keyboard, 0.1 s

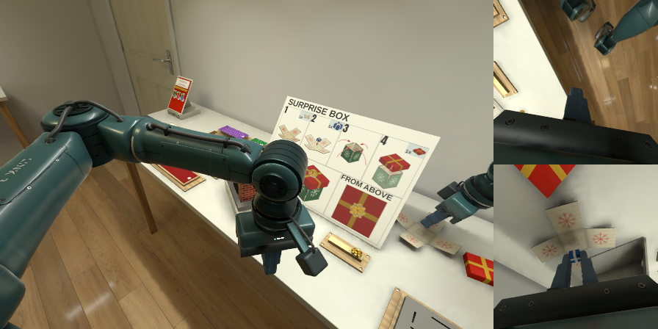R 476 457 406, -18 94 28, -85 -1 -52, 17. L 41 376 231, 0 100 0, -98 0 -20, 0. Base. Camera 508, 0 57 82, 100 0 0

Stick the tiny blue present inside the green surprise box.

R> f9 x4
